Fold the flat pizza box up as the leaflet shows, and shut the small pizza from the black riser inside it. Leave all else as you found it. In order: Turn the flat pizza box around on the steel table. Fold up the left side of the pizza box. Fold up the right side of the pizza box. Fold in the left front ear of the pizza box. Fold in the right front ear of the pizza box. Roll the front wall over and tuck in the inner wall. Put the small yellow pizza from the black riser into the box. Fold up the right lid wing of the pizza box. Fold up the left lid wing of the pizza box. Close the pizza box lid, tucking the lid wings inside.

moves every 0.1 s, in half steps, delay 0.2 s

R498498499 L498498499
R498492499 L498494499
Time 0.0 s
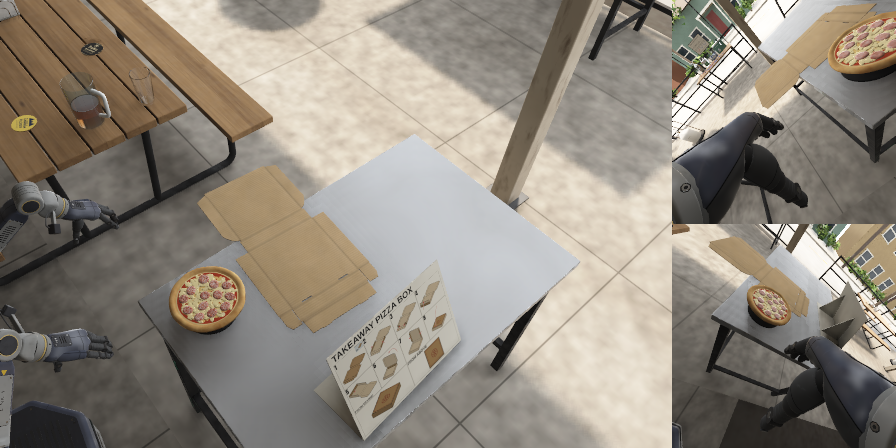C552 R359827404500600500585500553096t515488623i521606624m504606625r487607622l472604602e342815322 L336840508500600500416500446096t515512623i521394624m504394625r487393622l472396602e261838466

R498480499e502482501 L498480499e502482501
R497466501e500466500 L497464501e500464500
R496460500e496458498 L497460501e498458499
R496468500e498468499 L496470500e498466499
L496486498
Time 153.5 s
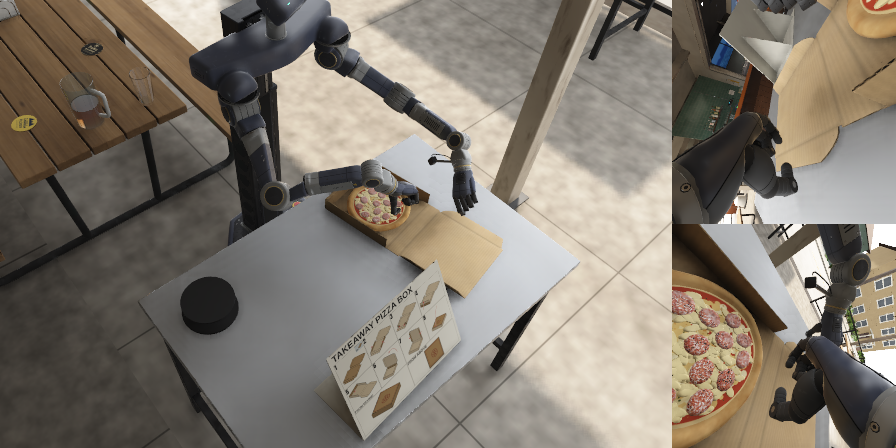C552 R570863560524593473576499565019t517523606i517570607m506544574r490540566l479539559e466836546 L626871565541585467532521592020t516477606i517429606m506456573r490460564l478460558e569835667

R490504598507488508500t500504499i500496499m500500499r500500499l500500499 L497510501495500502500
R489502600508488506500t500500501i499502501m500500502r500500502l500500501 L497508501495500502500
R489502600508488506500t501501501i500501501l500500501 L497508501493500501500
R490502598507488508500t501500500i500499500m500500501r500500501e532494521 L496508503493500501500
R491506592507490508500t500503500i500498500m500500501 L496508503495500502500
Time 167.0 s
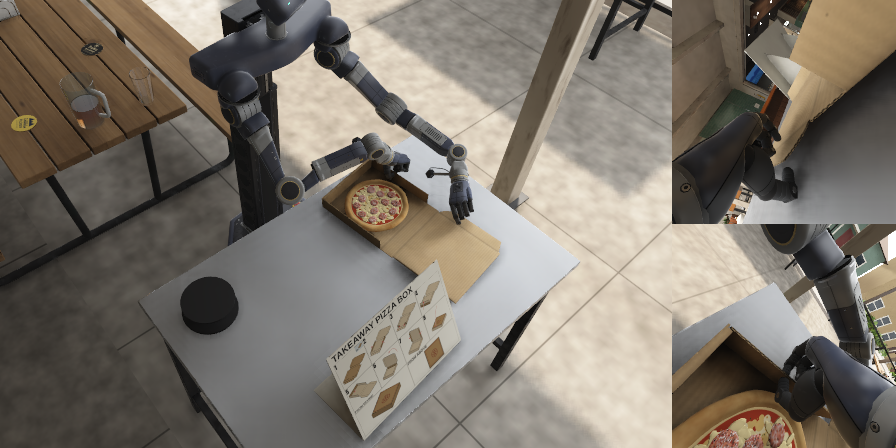C552 R566870601516598486568500574000t518538606i519552607m506545563r490543555l478542551e475841556 L620878556531577444534547582028t515482606i516423608m506456574r490460566l478461559e562842659

R499506502
R499508502
R499508502t502514492i502488492 Lt502501500
R497506501t501505498i501496498
Rt500499500i500501500
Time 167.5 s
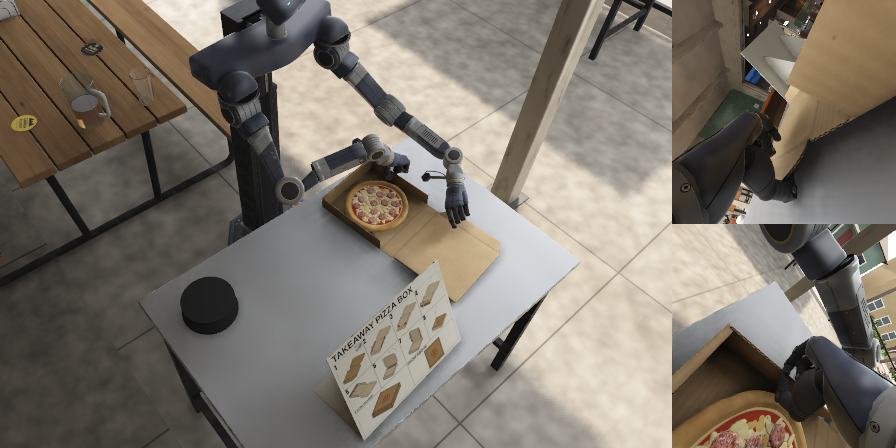C552 R566872601516598486568500574000t518538606i519552607m506545563r490543555l478542551e475842556 L617878553531577444534546582028t515482606i516423608m506456574r490460566l478461559e561843658

Rt500497500i500502500
Ri500503500
Ri500502500
Rt500497500i499503500 Lt503500500
Ri499505500m500499505r500498504l500499504
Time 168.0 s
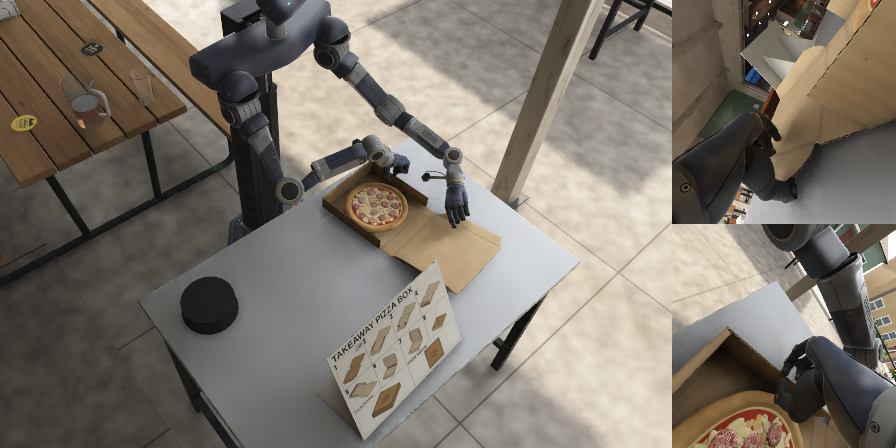C552 R566873601516598485568500574000t518536607i520555607m506545563r490543555l478542551e475842557 L617878553531577444534546582028t515483607i516423608m506456574r490460566l478461559e561843658

Rm500498507r500499503l500499503
Ri499503500m500499509r500498507l501498506 L497500501
Rt500497500i499504500m500500506r500499504l500500503
Rm500501504l500500503
Rr500500502l500500502
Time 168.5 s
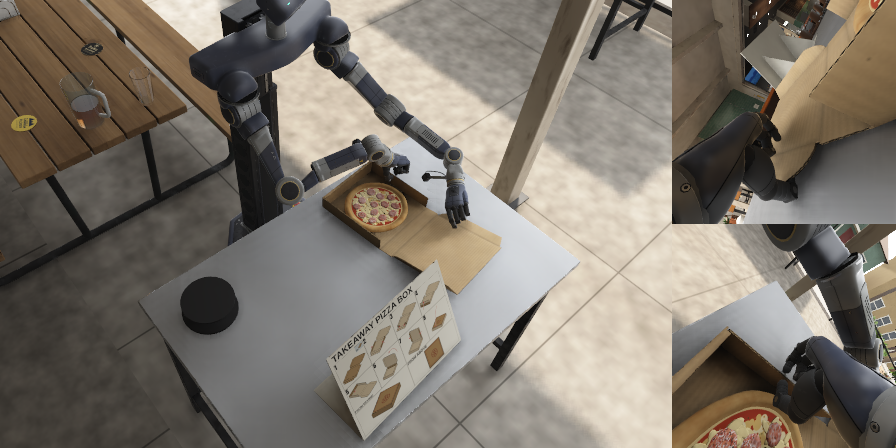C552 R566873601515598485568500574003t518533607i518560607m506543571r490541561l478540555e475842557 L617878553531577444534546582028t516483607i516423608m506456574r490460566l478461559e561843658

Rr500500502
Rm500500501r500500502
Rr500500502l501500501
Rr500500502
Lt502500499
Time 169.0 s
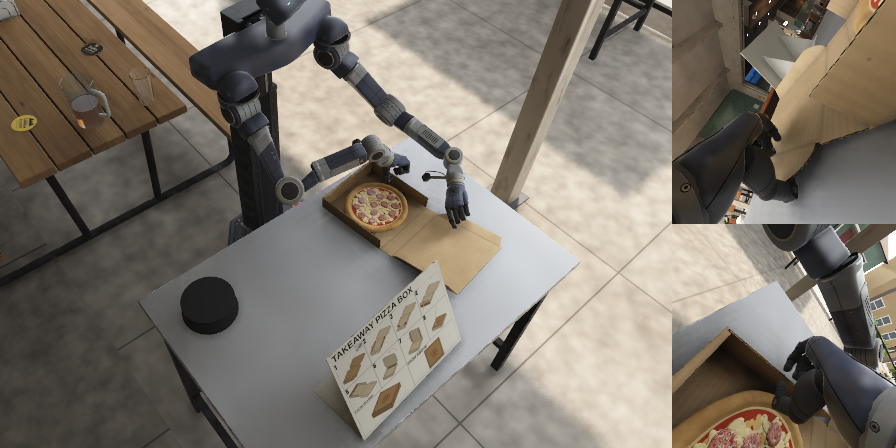C552 R566873601515598485568500574008t518531607i518563607m506544574r490541564l478540558e475842557 L617878553531577444534546582028t516483607i516423608m506456574r490460566l478461559e561843658

Rl500499501
R498492499t499495500i499504500
R500456500t499494501i499505500e514476489
R502424496t500496500e523460482
R503444463497506496500t500497500i500504500
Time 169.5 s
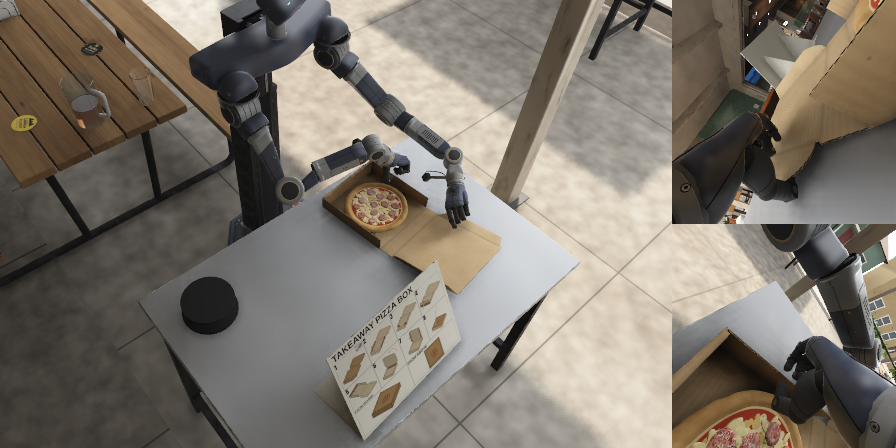C552 R566871601515598485568500573011t517528607i517565607m506544574r490541566l479539559e475842557 L618878553531577444534546582028t516482606i516423608m506456574r490460566l478461559e561843658

R503482425494510495500t500496499i500504500
R502502404492512494500
R501504402492512494500t499496500i499503500 Lt502501500
R502504404490512493500i499502500
R502504404491512491500t499497500i499503500
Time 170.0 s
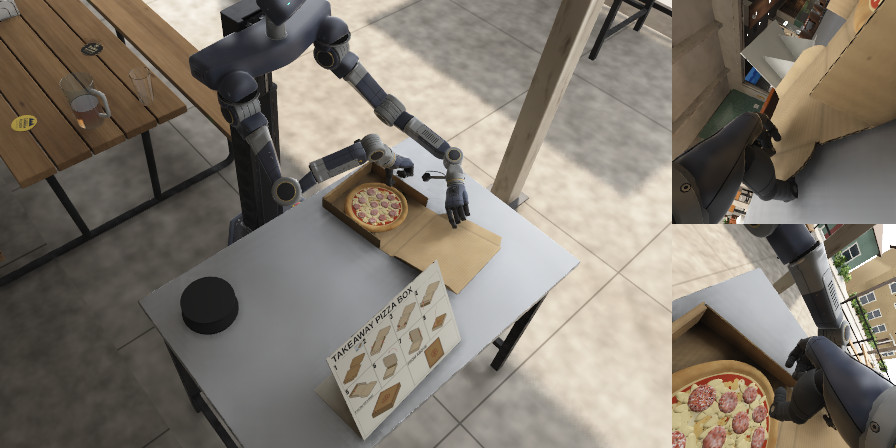C552 R568862585518596480573501568020t517522606i517572608m506544574r490541566l478539560e474837551 L618878553531577444534546582028t516482606i516423608m506456574r490460566l478461559e561843658

R502504404491512491500e473498482
R504504405492512494500t500497500i500504500e478494482
R503504407492512494500e482494486
R506506406490512493500t499496501i499504501e485496490
R521518407488514492500t499496502i499503502e500494496
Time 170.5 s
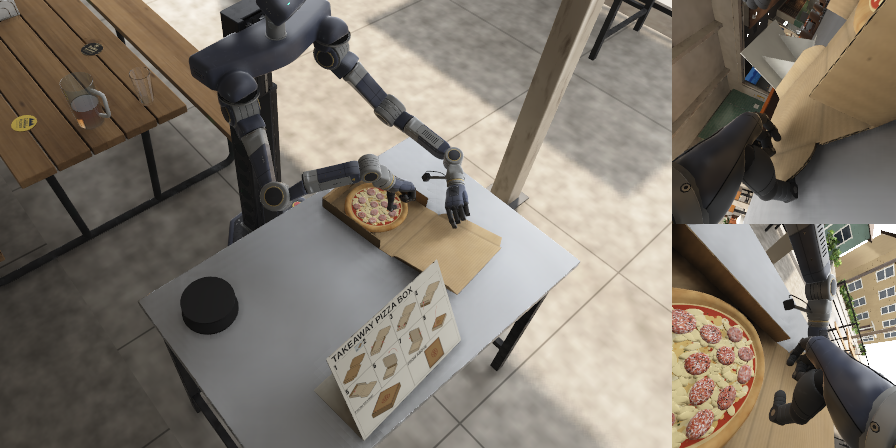C552 R569863558522593470580500560027t516518606i516576608m506544574r490541566l478539560e466837546 L617878553531577444534546582028t516483606i516423608m506456574r490460566l478461559e561843658

R539532412488514492500t499496503i499503503 Lt501501500
R547538414488516492500t499497504i499504505
R544538419488516494500t500498503 L497500501500500500500
R526540450491508495500t500498503 L495502497509500496500e510488498
R508544484 L492506494520500492500
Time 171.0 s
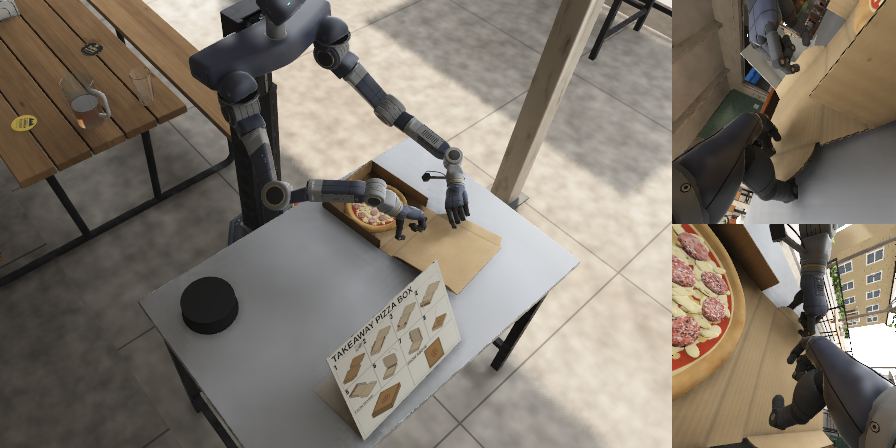C552 R577871532522588458588500548035t515513610i515582612m506544574r490541566l478539560e467835546 L617878553531577444534546582029t516483607i516423608m506456574r490460566l478461559e561843658

R499544502 L492508494526500489500t502499499
R498536504 L492508494531500487500
R495534504 L492508494534500486500
R495534504 L492506494531500487500
R494534503 L490498493523500490500
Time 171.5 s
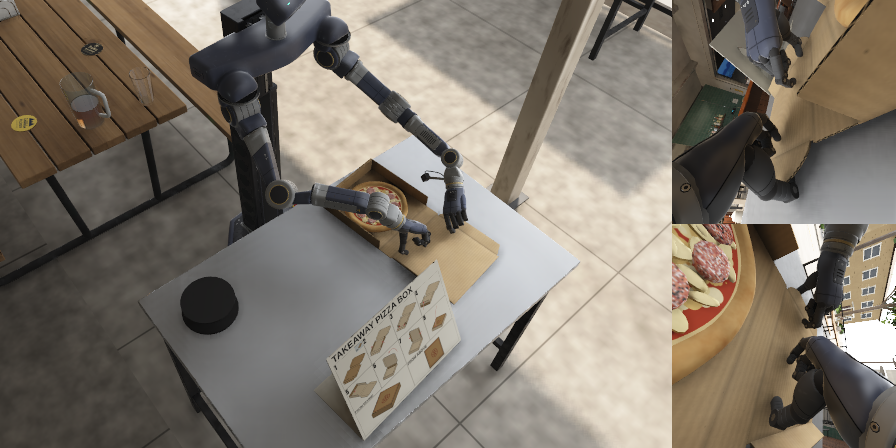C552 R580880528524586455589499546036t515511612i515581612m506544574r490541566l479539560e470837548 L617881552538584463537523590028t516483606i516423608m506456574r490460566l478461559e564837657

R494530503500500504500 L490492493517500493500
Rt502500501i501502501 L488486489t500499498
Ri501502502 L485480485t499498498
L480474478
Rt504500502i501503503 L474470473497500501500t498498499i500503500
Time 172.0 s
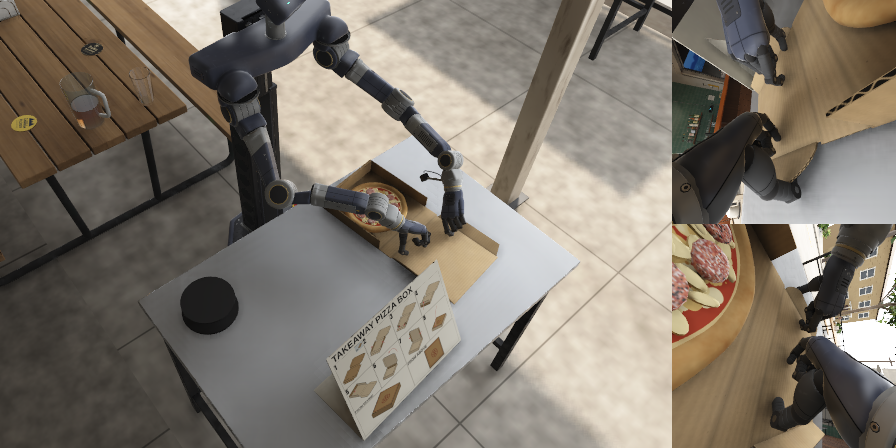C552 R580881528524586454589499545036t513511611i515581612m506544574r490541566l479539560e470838549 L617882553544587477538506592030t518484608i516424607m506456574r490460566l478461559e567831653

L467472465495500502500t499494498i501506498m500500497r500500498l501500498
Ri500506503 L464478461492500503500t499489497i501509497r500500497
Ri501507503 L464486461m500500497l501500497
Rt506502501i501508502 L466498466t501495497i499495502m500500502r500500502l500500502
Rt506503501 L472508472t502495497r500500502l500500502
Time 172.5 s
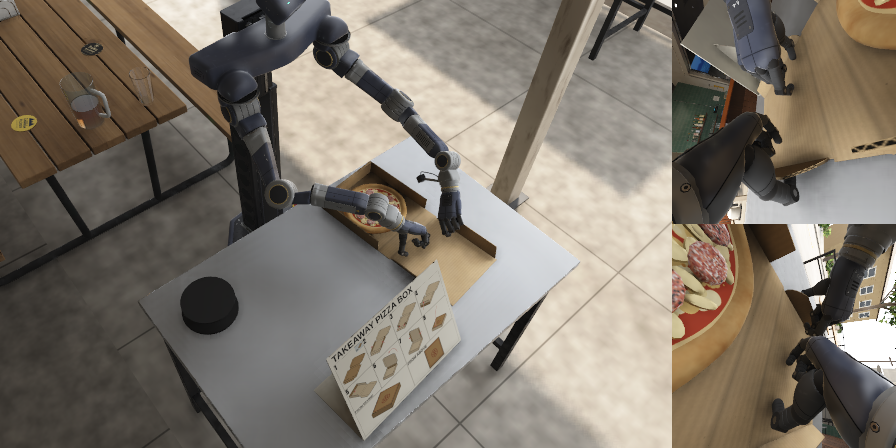C552 R580881527524585454589499545037t512510612i515579613m506544574r490541566l479539560e469838549 L612878548543586473538510592028t515486609i517431605m506456571r490460564l479461557e566832652

Ri501509502 L477510475t503495496m500500503
Rt507503501i501509502 L486496484t504494496r500500501l500500501e501492494
Ri501509502 L495480493t506493496i500499500e509488505
Rt508504500 L503468504t506493496
Rt509504500i501509502 L510466512t505495496
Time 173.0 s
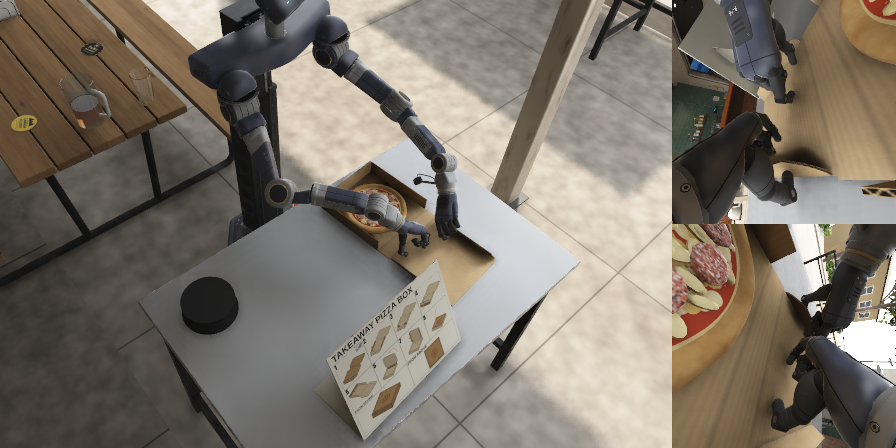C552 R580881527524585454589499545037t512510613i515580613m506544574r490541566l479539560e470838549 L610878546543586474538509592029t513485608i516424608m506456574r490460566l479461559e565831650

Ri501509502 L518470521
R498524508t506503499i500504501 L525476526t501499498
R495500504t503505500i500497500m500500499 L516484522t500501499
R495474502t503508499i501492499m500500497r500500497l501501498 L503490515t498504502
R495448497t501513498i502484496e498476481 L494494511t497505502
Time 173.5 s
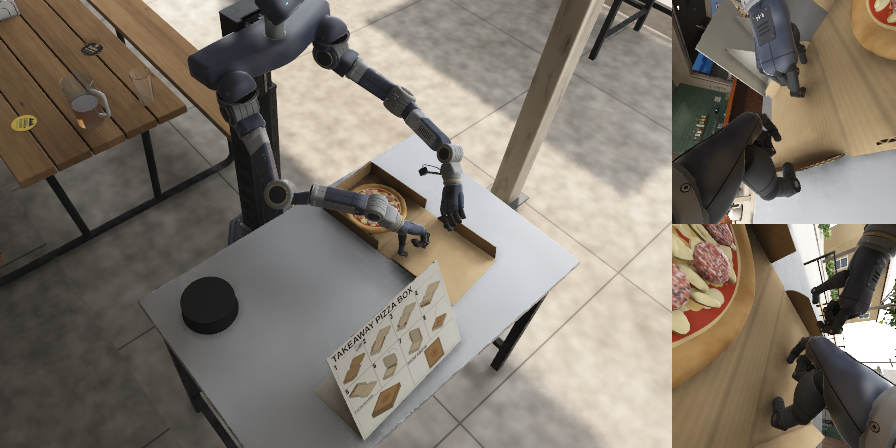C552 R579881527524586455589499546036t514513612i515583613m506544574r490541566l479539560e469838549 L614871550543586473538510592023t519478604i516424608m506456574r490460566l479461560e568829654

R491436495t501517496i503482494m500500497r500500497l501500497 L492492512
R489460499t500495497i500505497m500500503r500500502l500499502 L492492507
R495486502t500491497i499509498r500500502l500500502
Rt499487500i498513501l500500502
Rr500500501
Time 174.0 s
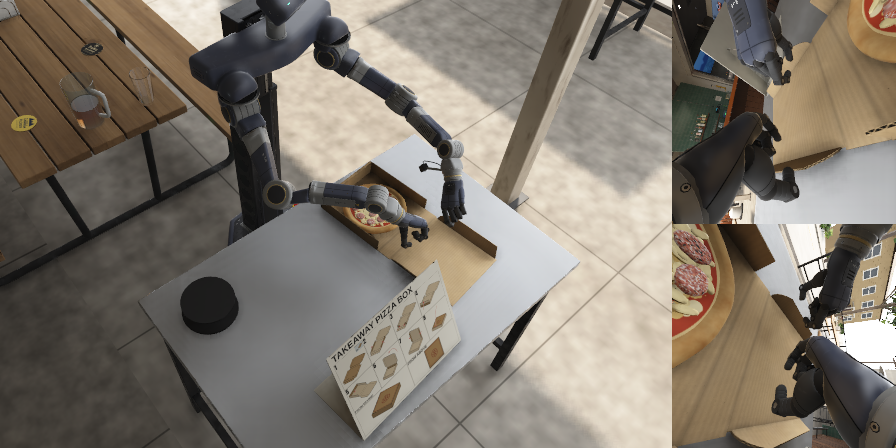C552 R578871527523586455589500546019t516523609i517571609m507544573r490540564l479539558e468834545 L614869553543586473538510592028t516482606i516424608m506456574r490460566l479461560e569830658

hold
Rt500499500 L496498503
hold
hold
hold
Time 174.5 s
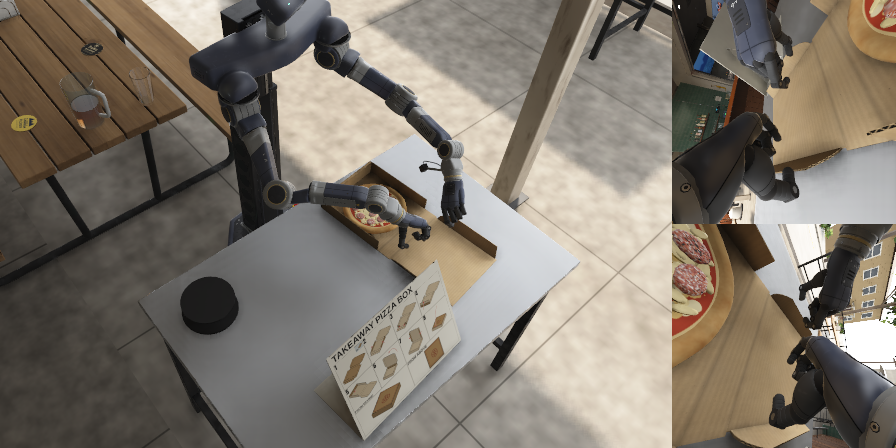C552 R578871526523586455589500546032t515514608i515580609m506544575r490540566l479539559e469834545 L614870552543586473538510592028t516482606i516424608m506456574r490460566l479461560e569830658

R499498502 L499498502
L501498503
hold
hold
hold
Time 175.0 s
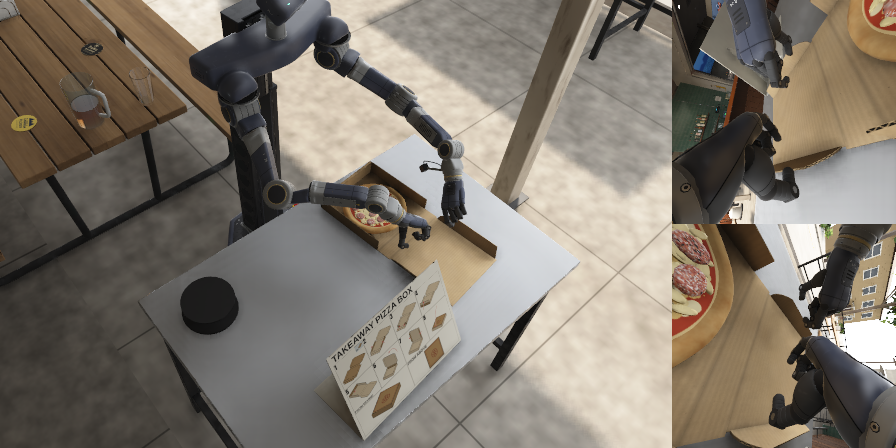C552 R579871526523586455589500546032t515514608i515580609m506544575r490540566l479539559e469834545 L615870553543586473538510592028t516482606i516424608m506456574r490460566l479461560e569830658

R470492493500488500500t500502500i500498500m500500499 L498504504502514496500t500499500i500502499
R442486486500474500500t501507499i501493499m500500497r500500498l500500499 L499510506505528494500t500496500i500505499m500500498r500500498l500500499
R431486480502470501500t501503499i500499500m499500500r500500501l500500501 L499512506507532495500t500498500i500502500m500501500r499500500l500501500
R431486480502470501500t501505499i501495499m500500499r500500499l500500499 L499512506509532496500t501493499i501506499m500500498r500500498l500500498
R431484480500470500500t500499499m500500502r500500501l500500501 L501514507509530496500t500499500i500501500m500500501r500500501l500500501
R432486487502472501500t500504499i500498499m500500501 L501514507507528495500t501495499i501506498m500500498r500500498l500499499
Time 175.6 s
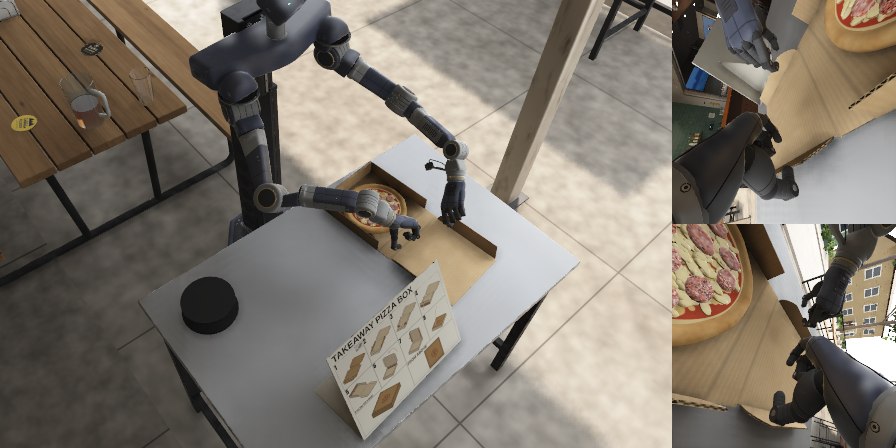C552 R569869524529586459581500558026t516519608i516575609m506544573r490540565l479539559e461836543 L615872553540586469553506585023t516480606i517427607m506456573r490460565l479461559e569828655

R430492518508482506500t500501499i500497499 L497512505504518497500t500501501i500500501m500500501r500500501l500500501
R427496550511492513500t500507498i501493497m500500497r500500498l500500498e456514498 L496508503t501497499i501506499m500500499r500500499l501500499
R426498565514498516500t501502500i501497500m501500500r499500500l501500500e456514502 L498506504t501499501i500500502m500500502r500500502l501500501
R427500568514500516500t501502500i500498500m500500501r500500501e459516506 L498506504t500497499i500503499m500500501r500499500l501500500
R427500568514500516500i500499500m500500501r500500501l500500501 L496508503t501492498i501506498m500500498r500499498l500500498
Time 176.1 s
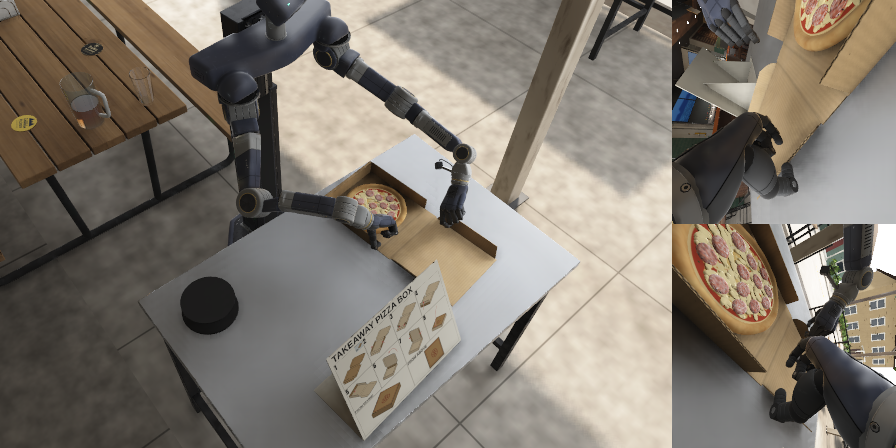C552 R551866526533589469568500573020t516522606i517571607m506544574r490540566l478539559e448840541 L615876554536587466568500573018t517476606i517431607m506456573r490460565l478461559e568823647

R427500568516500517500t500505499i501493498m500500497r500500498l500500498 L496510503t501491497i502509496r500500497
R427500568516500517500t500501500i500499500m499500500r499500500l499500500 L496508503t501487496i502511495m500500497r500500497
R431504563514500516500t500505499i500495499m500500499r500500499l500500499 L496508503t501491497i501507497m500500497r500500497l501499498
R456520541510500512500t500501501i499500502m500500502r500500501l500500501 Lm500500497r500500497l501499498
R483538516t500502500i500498500l501500500 L495500502i500501501m500500497r500500497l501499498
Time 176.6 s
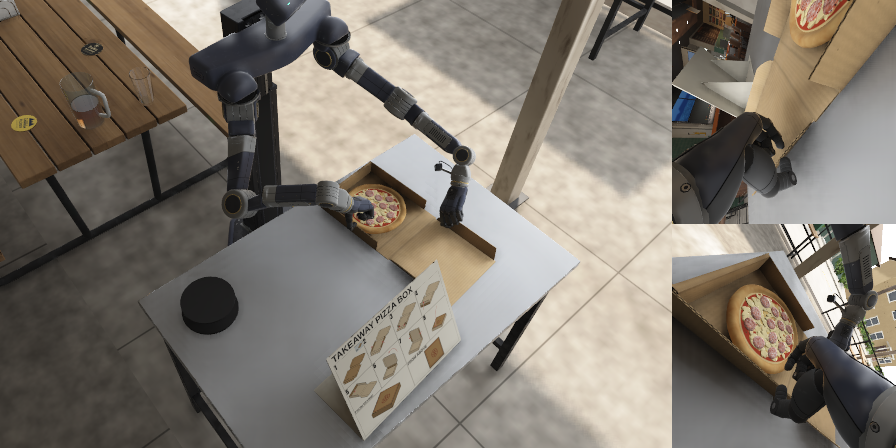C552 R531866545520596481568500573012t517527606i518565606m506544572r490540565l478539558e436846545 L615878554536587466568500573003t518467604i519441603m506457571r490460563l479461557e567824646

R496548503t501507498i501493498m500500498r500500498l501500499e493514514 Lt500496498i500503500m500500497r500500497l500500498
R499544502t500502500i500499500m500500501r500500501l501500501e492512512 Lt500495497i500504499m500500497l500500498
R499526502t501507498i501494498m500500499r500500499l500500499 Lt501491496i502510497m500500497r500499497l500500498
Rt500499502i499502502m500500502r500500502l500500501 L496502503t501486494i502512496m500500497l500499498
Rt500502499i500497499m500500501r500501500 Li502513496m500499498
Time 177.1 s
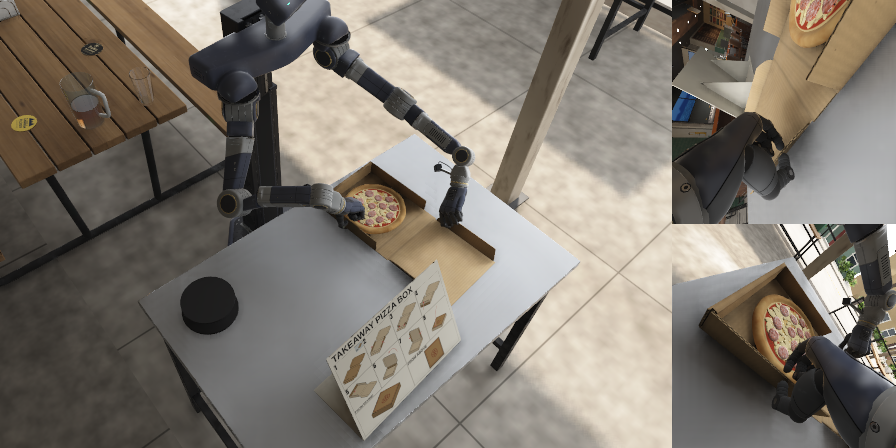C552 R526875550515598486569500573005t517532605i518560606m506543572r490540564l479539558e432851549 L615878554536587465568501573000t518463603i519444603m507456566r490459559l479460554e567824646

Rt500497502i500502502m500500502r500500501 Lt501485493r499499499l500499499
Rt500502499i500497499m500500501 L502506505t502487493m500499499l500499499
Rt501507498i501493498m500500497r500500497l500500498 Lt502488494i502511495r499499499
Rt501512494i502488494l501500497 Lt502487493i502512494r500499499
Rt502515492i503486492
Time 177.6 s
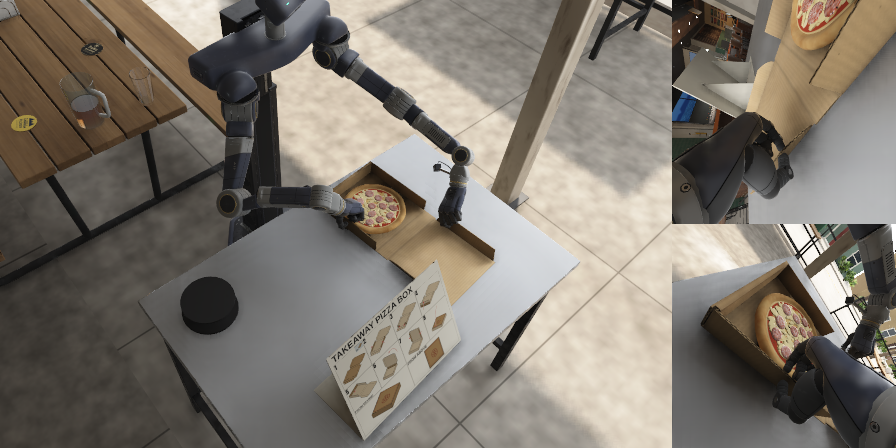C552 R525876550515598486569500573004t518533606i518560607m506543574r490540566l479539559e432851550 L614878553536587465568501573000t517462604i519445604m507455563r490458556l478458551e567824646

Ri502491494m500500497r500500497l501501497
Rt501513494i501493498m500500497
R501500503t502514492i502491496m500500497r500500497l500500498
Rt502515491i502490495m500500497r500500497l500500498
R502506501t502517489i503488493m500500497l500500498
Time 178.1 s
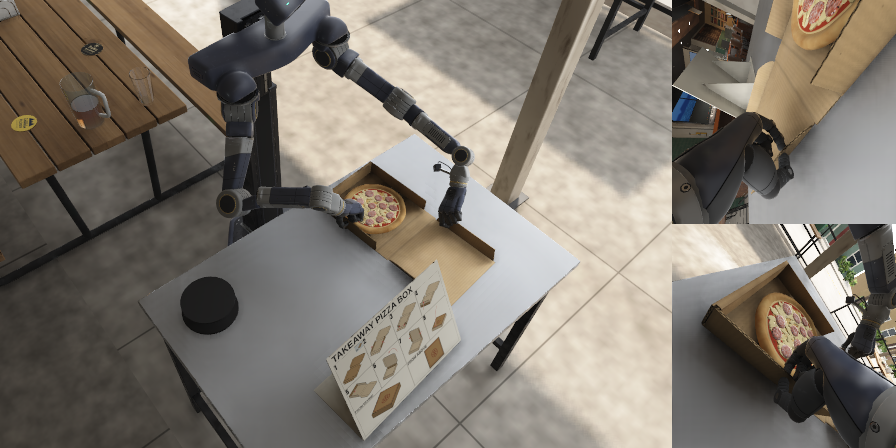C552 R525876550515598486569500573000t518537605i520552604m506544569r490540561l479540555e432851550 L614877553536587465568501573000t518462604i520445605m507455563r490457556l478458551e567824645

R502516501i503487493m500500497r500501497l500501498
R502520501m500500497l500501498 Li501513493
R501520503i502488494m500501498
hold
Rt502517491m500501499r500501499l500501499
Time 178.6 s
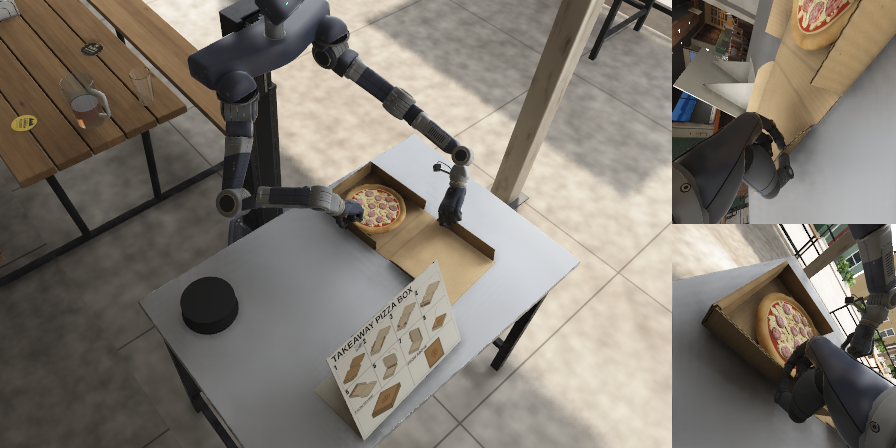C552 R525876550516598486569500573000t518537605i520552604m507544564r490541557l478541552e432851550 L614877553536586465568501573000t518462604i520445605m507455563r490457556l478458551e567824645

hold
L503498508500500496500
Ri502487493r499502499 L498480512497500492500
L494466515493500492500t502485492i502515491
L491462513493500492500
